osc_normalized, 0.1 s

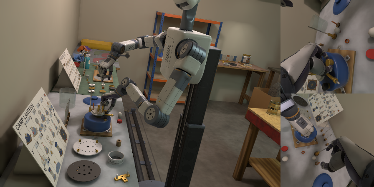R 443 -216 1063, 0 0 -100, 71 70 0, 27, tips 15 18 124, 15 77 126, 6 44 74, -10 40 66, -22 39 60. L 432 -40 918, 26 27 -93, -71 71 1, 10, tips 16 -29 124, 16 -63 126, 7 -44 68, -10 -40 60, -21 -40 55. Base. Camera 513 1325 1538, -19 -92 -33, -98 14 15

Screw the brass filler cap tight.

[0.000, 0.000, 0.000, 0.000, 0.000, 0.000, 0.43, 0.000, 0.000, 0.000, 0.000, 0.000, 0.000, 0.000, 0.000, 0.000, 0.000, 0.000, 0.000, 0.000, 0.000, 0.000, -0.003, 0.002, 0.000, -0.004, 0.001, -0.261, 1.00, 0.000, 0.000, 0.000, 0.000, 0.000, 0.000, 0.000, 0.000, -0.006, 0.000, 0.000, 0.000, 0.000, 0.000, 0.000, 0.000, 0.000, 0.000]
